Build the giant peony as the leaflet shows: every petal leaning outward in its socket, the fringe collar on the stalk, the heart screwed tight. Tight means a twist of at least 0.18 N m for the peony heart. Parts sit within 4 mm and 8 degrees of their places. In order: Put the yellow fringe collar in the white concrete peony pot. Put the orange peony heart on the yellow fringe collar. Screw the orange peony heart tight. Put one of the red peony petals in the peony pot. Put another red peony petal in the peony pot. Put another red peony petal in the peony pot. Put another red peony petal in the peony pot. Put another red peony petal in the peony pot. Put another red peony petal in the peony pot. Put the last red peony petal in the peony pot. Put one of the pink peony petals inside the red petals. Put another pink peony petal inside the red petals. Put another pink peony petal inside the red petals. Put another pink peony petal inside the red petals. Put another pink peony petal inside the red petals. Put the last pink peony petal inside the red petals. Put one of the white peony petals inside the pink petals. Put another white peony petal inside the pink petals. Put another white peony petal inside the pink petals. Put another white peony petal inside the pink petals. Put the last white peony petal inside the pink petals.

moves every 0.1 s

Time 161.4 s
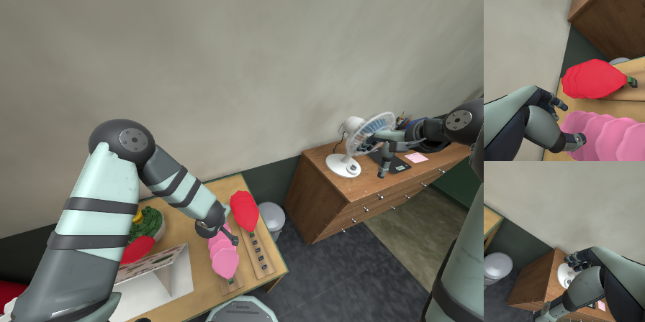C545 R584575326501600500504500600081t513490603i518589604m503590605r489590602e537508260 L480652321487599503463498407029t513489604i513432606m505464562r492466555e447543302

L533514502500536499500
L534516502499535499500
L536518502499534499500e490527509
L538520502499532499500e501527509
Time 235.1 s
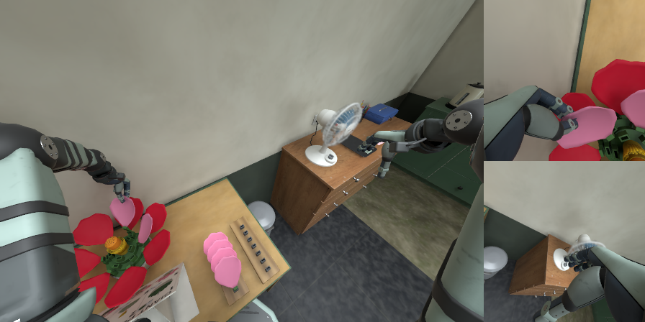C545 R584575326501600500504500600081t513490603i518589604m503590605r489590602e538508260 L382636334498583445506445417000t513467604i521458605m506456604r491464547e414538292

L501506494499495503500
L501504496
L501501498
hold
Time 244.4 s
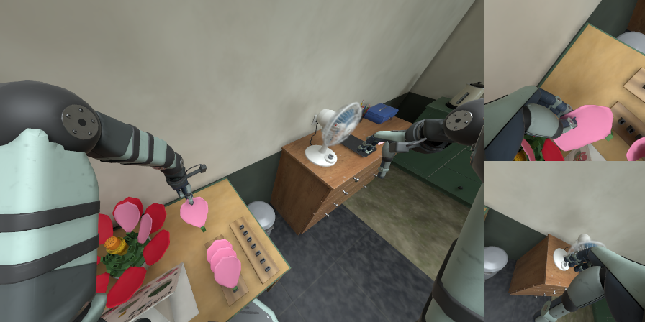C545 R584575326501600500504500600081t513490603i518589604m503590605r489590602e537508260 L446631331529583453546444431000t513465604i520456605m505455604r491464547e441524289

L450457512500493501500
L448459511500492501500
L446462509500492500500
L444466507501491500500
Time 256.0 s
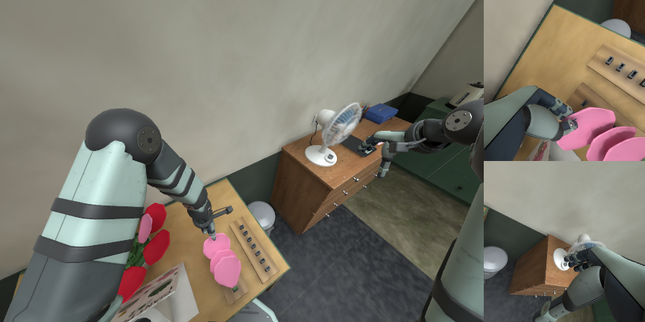C545 R584575326501600500504500600081t513490603i518589604m503590605r489590602e537508260 L469656309526583451542444428000t512468604i520458605m505457604r491466549e454536298

L485474526r500499498
L484468527500500501500
L478465525500497501500
L471466521501492500500
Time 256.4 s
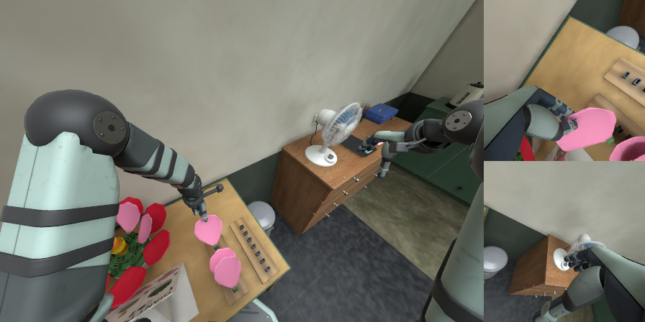C545 R584575326501600500504500600081t513490603i518589604m503590605r489590602e537508260 L460642321528583452545444430000t512468604i520458605m505457604r491465547e447528292

L460468517501484500500
L451469515500476500500
L446469513500471500500
L445468513501469501500
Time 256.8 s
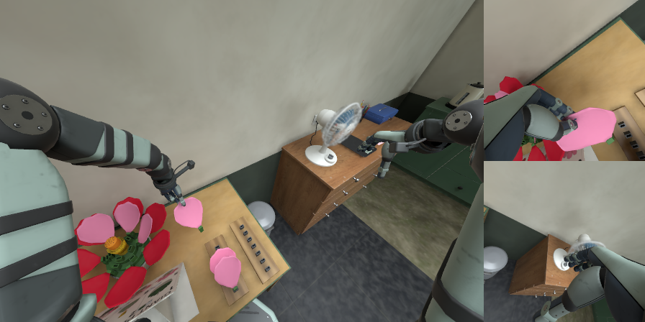C545 R584575326501600500504500600081t513490603i518589604m503590605r489590602e538508260 L439628328544583466568445451000t512468604i520458605m505457604r491465547e434521284

L445466513500468501500
L446467513500468500500
L448468513501469501500
L452470511500472501500
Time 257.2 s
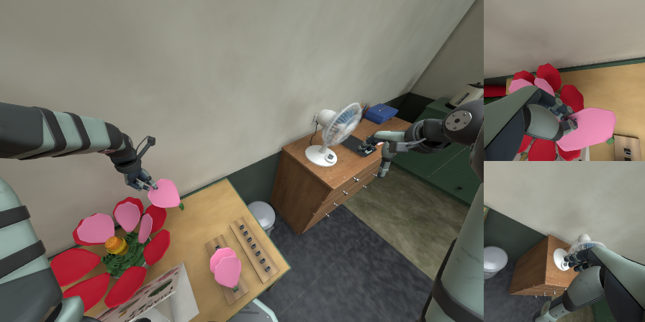C545 R584575326501600500504500600081t513490603i518589604m503590605r489590602e538508260 L419615334554583488582445484000t512468604i520458605m505457604r491465547e424518277

L459474510500477501500
L466479508500483501500
L475484506500488500500
L484489503500493500500i498507498m500504499r500499499
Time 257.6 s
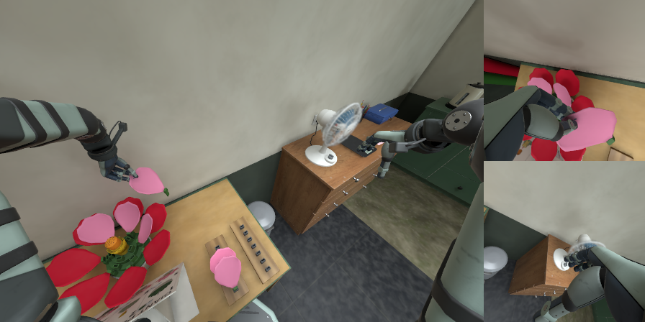C545 R584575326501600500504500600081t513490603i518589604m503590605r489590602e538508260 L403605338555583504583445509000t512468604i520458605m505457604r491465547e420519276

L493494501500497501500
hold
L501499499501500500500
Lt503488496i499503498
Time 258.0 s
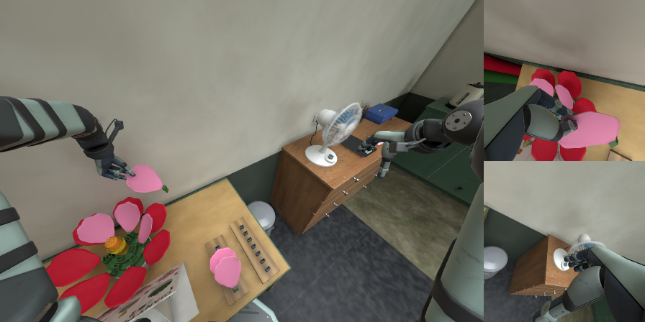C545 R584575326501600500504500600081t513490603i518589604m503590605r489590602e538508260 L401605339555584505583445510000t512468604i520460605m506457605r491464546e419519276

hold
hold
hold
L502499498
L503499498
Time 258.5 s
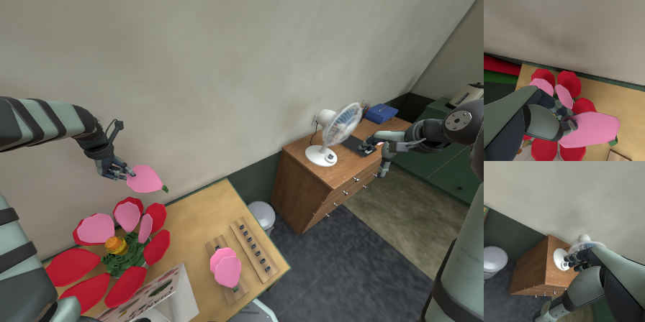C545 R584575326501600500504500600081t513490603i518589604m503590605r489590602e538508260 L402605339555584505583445510000t512468604i520460605m506457605r491464546e419519276

hold
hold
hold
B500500504
Lm499505497 B498499515
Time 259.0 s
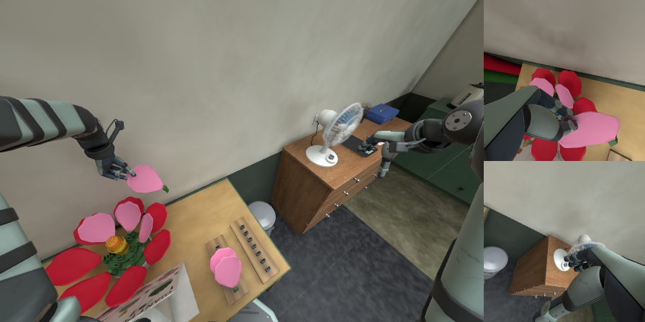C545 R584575326501600500504500600081t513490603i518589604m503590605r489590602e538508260 L402605339555584505583445510000t512468604i520460605m506457605r491464546e419519276

B496497532
B494496547
B492496557
B491496564
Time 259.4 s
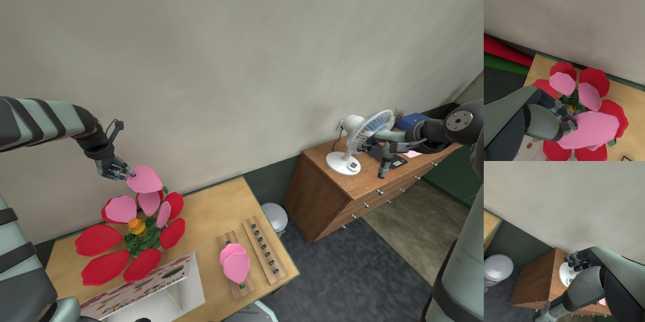C545 R584575326501600500504500600081t513490603i518589604m503590605r489590602e539508259 L402605338555584505583445510000t512469604i520460605m505457605r491464546e421518278

B492495566
B492495564
B493495557
B494496547
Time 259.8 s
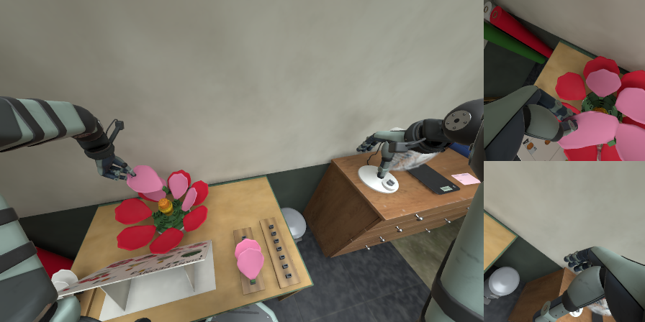C545 R584575327501600500503500600081t513490603i518589604m503590605r489590602e539508260 L402605339555583505583445509000t512469604i520460605m505457605r491464546e421519278

B496498532
B498499515
hold
hold
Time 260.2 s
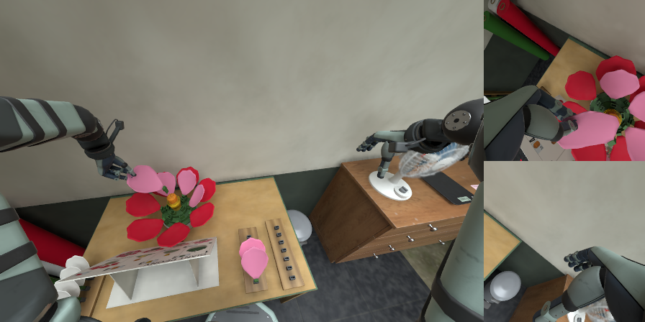C545 R584575327501600500504500600081t513490603i518589604m503590605r489590602e538508260 L402605339555584505583445509000t512469604i520460605m505457605r491464546e420519276

hold
hold
hold
hold
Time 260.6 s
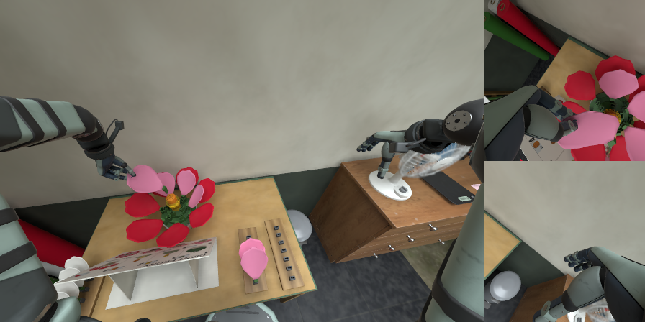C545 R584575326501600500504500600081t513490603i518589604m503590605r489590602e538508260 L402605339555584505583445510000t512469604i520461605m505457605r491464546e419519276

hold
hold
L493502500499499500500
L485505500498497501500
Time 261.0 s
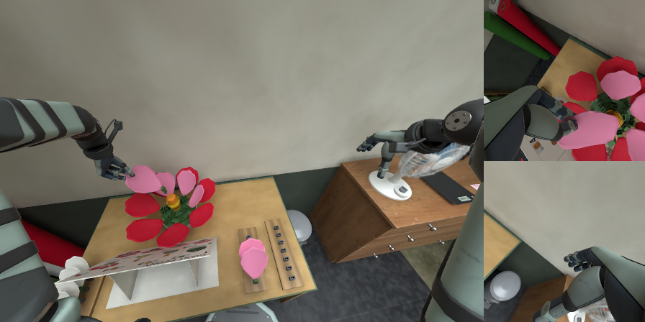C545 R584575327501600500504500600081t513490603i518589604m503590605r489590602e538508260 L399605339554584505583445511000t512469604i520460605m505457605r491464546e419519277

L476510500496495501500
L469515500494493502500t504488496i499502499
L468524500493491502500
L471530501493491501500
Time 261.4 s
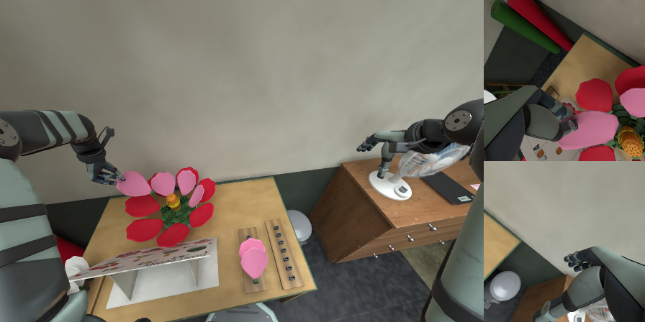C545 R584575326501600500504500600081t513490603i518589604m503590605r489590602e538508260 L387614340552585503582449526000t512469604i519460605m505457605r491464546e416527284

L480532500494493501500
L491531499496495501500
L501530499498497501500
L507530499
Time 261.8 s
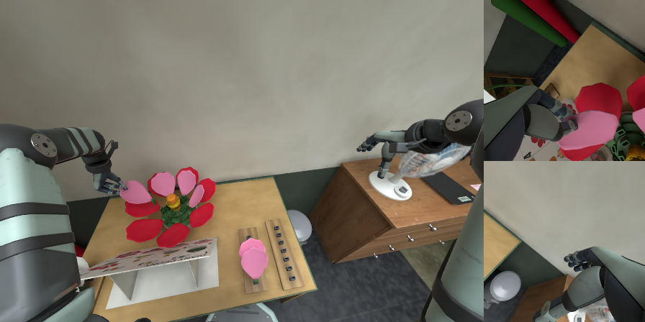C545 R584575326501600500504500600081t513490603i518589604m503590605r489590602e538508260 L383629340551586501581452534000t512469604i519460605m505457605r491464546e414539291

L509524499
L507518499
L504509499
hold
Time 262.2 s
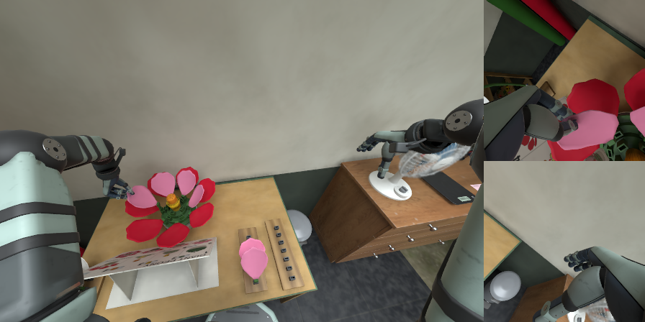C545 R584575326501600500504500600081t513490603i518589604m503590605r489590602e538508260 L385635340551586501581452534000t512469604i519460605m505457605r491464546e413543293

hold
hold
hold
L503501499503501499500
L505504499506502499500
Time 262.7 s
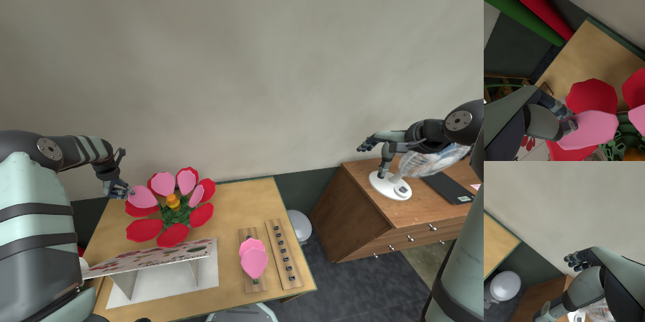C545 R584575326501600500504500600081t513490603i518589604m503590605r489590602e538508260 L386636340552586503581450532000t512469604i519460605m505457605r491464546e412542293

L505504498506502499500
L504503498504501499500
L503502499
hold
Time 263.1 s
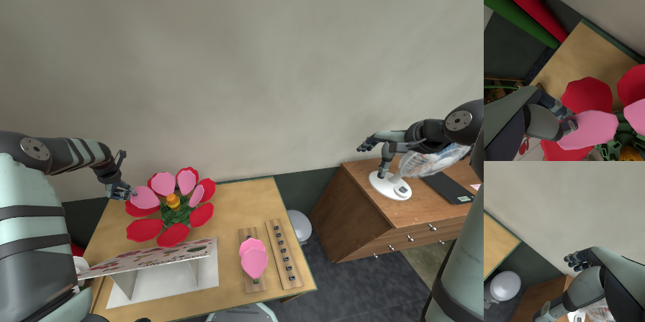C545 R584575326501600500504500600081t513490603i518589604m503590605r489590602e538508260 L387638340553585507581448528000t512469604i519460605m505457605r491464546e410541291

hold
hold
hold
L500499498501501500500
L500503498
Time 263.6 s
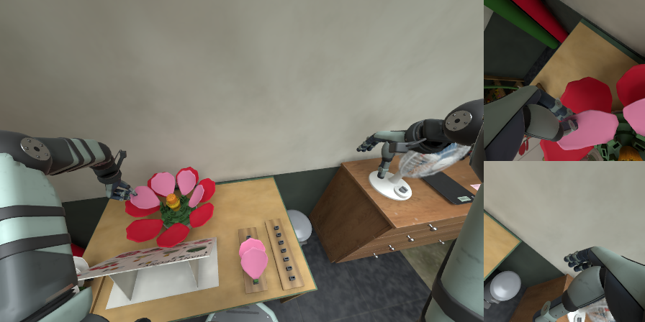C545 R584575326501600500504500600081t513490603i518589604m503590605r489590602e538508260 L387638340553585507581448527000t512469604i519460605m505457605r491464546e410541291

L500508498
L501513499
L501515499
L501512499
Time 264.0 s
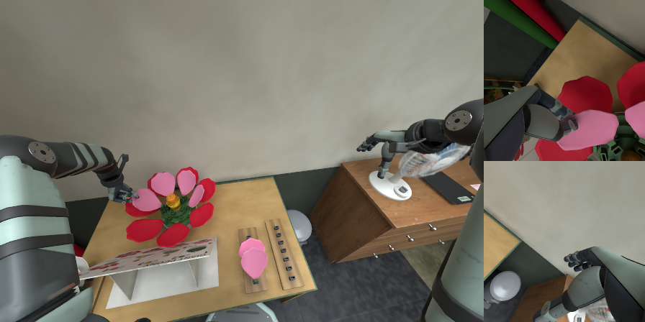C545 R584575326501600500504500600081t513490603i518589604m503590605r489590602e538508260 L387642340553585507581448527000t512469604i519460605m505457605r491464546e409544292

L501506499
hold
hold
hold
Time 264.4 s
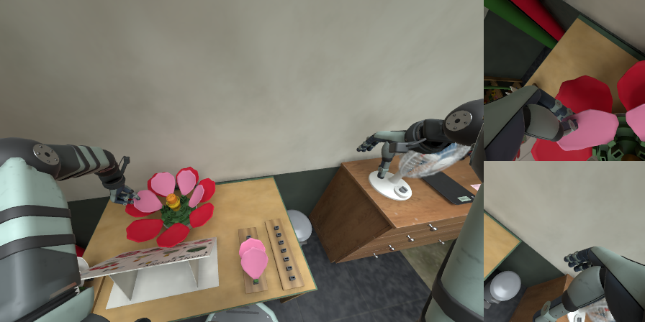C545 R584575326501600500504500600081t513490603i518589604m503590605r489590602e538508260 L387645340553585507581448527000t512468604i519460605m505457605r491464546e409546293

L501499499
Lt502490497i499502499m500503498
Lt501497499i500501500m500501499
Lt500501500i500499500m500499500
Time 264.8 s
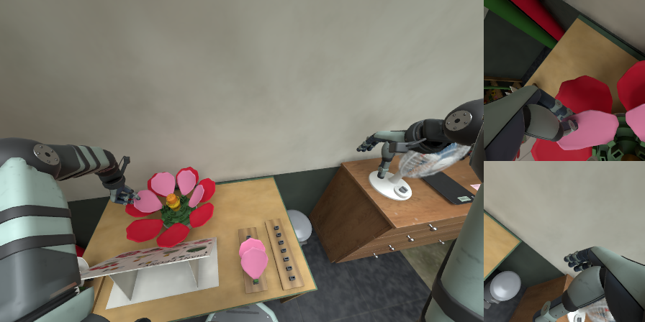C545 R584575326501600500504500600081t513490603i518589604m503590605r489590602e538508260 L387645340553585507581448527000t512469604i519460605m505457604r491464546e409546293

L500498498
Lt500501500m500499500
Li500497501m500499500
Lt501502499i501494501m500497500
L500498499t501506499i501488500m500493500r500501503
